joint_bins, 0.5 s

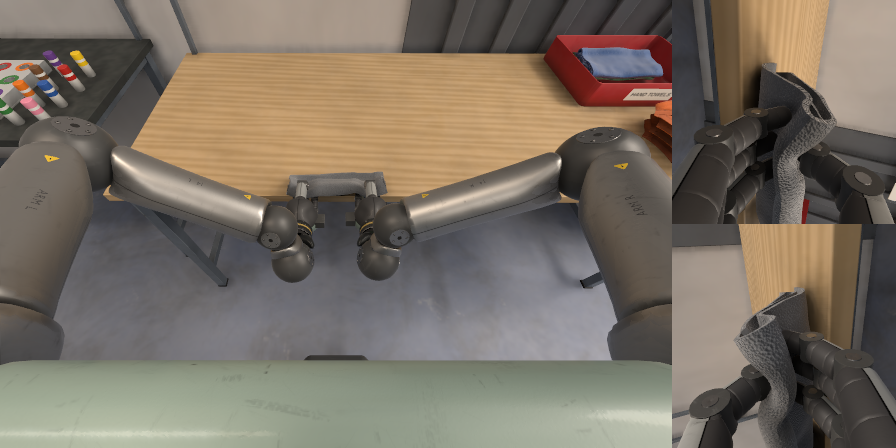R joints 79 25 -117 119 -49 -96 -17, 562 -79 851, 95 -1 -30, -30 0 -95, 6, tips 0 -11 148, 23 4 146, 0 13 148, -23 4 147. L joints 82 24 -121 119 -45 -96 -17, 559 77 850, 95 -1 -30, 30 0 95, 6, tips 0 12 146, 23 -4 146, 0 -12 147, -23 -4 146. Torso joints 667. Base. Head 0 57. Camera 125 0 1379, 54 0 -84, 0 -100 0

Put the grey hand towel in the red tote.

138 131 135 127 125 140 125 0 128 128 128 128 128 128 128 128 128 128 128 128 138 133 136 127 125 141 123 0 128 128 128 128 128 128 128 128 128 128 128 128 128 128 128 128 128 128
